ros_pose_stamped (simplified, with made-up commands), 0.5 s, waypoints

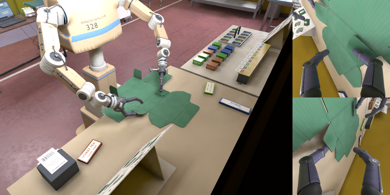R 544 -190 64, 42 74 -53, 26 46 85, 67, tips 0 -43 146, 0 40 147. L 537 53 51, 42 -66 -62, -33 52 -79, 63, tips 0 38 145, 0 -41 147. Base. Camera 1100 -811 831, -48 60 -64, 79 62 -1
right_pose: {position: {x: 0.5445, y: -0.1898, z: 0.0637}, orientation: {x: 0.222, y: 0.847, z: 0.468, w: 0.123}}
right_gripper: {position: 0.0666}
right_thumb: {thumb_x: 0.0000, thumb_y: -0.0427, thumb_z: 0.1462}
right_index: {index_x: 0.0000, index_y: 0.0405, index_z: 0.1466}
left_pose: {position: {x: 0.5366, y: 0.0531, z: 0.0510}, orientation: {x: -0.250, y: 0.864, z: -0.420, w: 0.123}}
left_gripper: {position: 0.0626}
left_thumb: {thumb_x: 0.0000, thumb_y: 0.0383, thumb_z: 0.1454}
left_index: {index_x: 0.0000, index_y: -0.0409, index_z: 0.1469}
base: {forward: 0.0000, left: 0.0000, turn_left: 0.000}

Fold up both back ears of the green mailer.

right_pose: {position: {x: 0.5441, y: -0.1528, z: 0.0961}, orientation: {x: 0.222, y: 0.847, z: 0.468, w: 0.122}}
right_gripper: {position: 0.0651}
right_thumb: {thumb_x: 0.0000, thumb_y: -0.0410, thumb_z: 0.1462}
right_index: {index_x: 0.0000, index_y: 0.0403, index_z: 0.1468}
left_pose: {position: {x: 0.5350, y: 0.0541, z: 0.0410}, orientation: {x: -0.250, y: 0.864, z: -0.419, w: 0.123}}
left_gripper: {position: 0.0889}
left_thumb: {thumb_x: 0.0000, thumb_y: 0.0649, thumb_z: 0.1445}
left_index: {index_x: 0.0000, index_y: -0.0411, index_z: 0.1470}
